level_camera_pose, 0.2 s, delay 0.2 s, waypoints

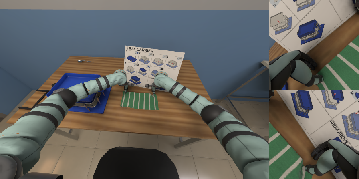R 142 566 423, -2 97 -26, 8 26 96, 25, tips 13 21 104, 18 59 105, 3 58 105. L -73 566 440, -2 97 -26, -8 -26 -96, 26, tips 13 -21 105, 17 -60 104, 4 -58 105. Base. Head 4 44. Camera 582, -1 78 62, 100 1 0
R535642356498597474508526596025t500500500i500500500m500500500 L482642360498597474492474404026t500500500i500500500m500500500 B500500500 E500500

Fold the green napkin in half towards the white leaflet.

R536639358498597475508525597027i500503501m500501500 L482639362498597475492475403028i500495501m500499500 B500499500 E499500
